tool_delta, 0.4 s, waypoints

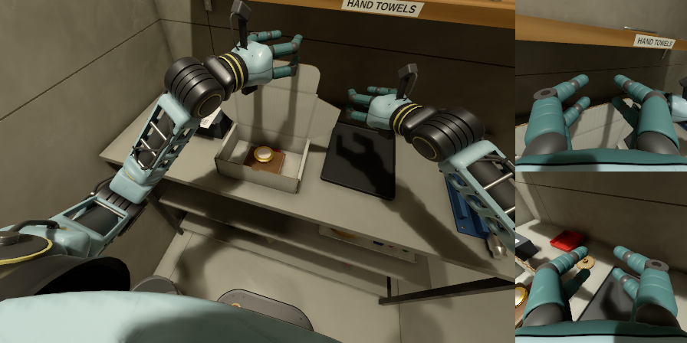R 255 312 446, -20 34 92, 98 0 21, 34, tips 19 -25 131, 19 25 131, -19 25 131, -19 -25 131. L 55 195 448, 68 5 73, 73 -10 -67, 34, tips 19 25 131, 19 -25 131, -19 -25 131, -19 25 131. Base. Head 16 54. Camera 505, 0 81 59, 100 0 0

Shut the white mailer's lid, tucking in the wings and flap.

R500500499500500500499t500500500i500500500m500500500r500500500 L473515464499500499501t500500500i500499500m500499500r500501500 B500500500
